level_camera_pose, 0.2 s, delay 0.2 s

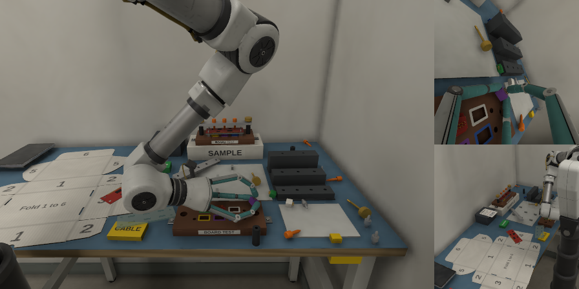R 82 391 527, 85 38 37, 52 -46 -72, 15, tips 0 -17 199, 6 3 196, -15 8 199. Base. Camera 435, -2 41 91, 100 4 0
R520598382585538537552454428015t500500500i500500500m500500500 B500500500

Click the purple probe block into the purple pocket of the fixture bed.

R520599382585538538552454428000t500509497i500499500m511487495
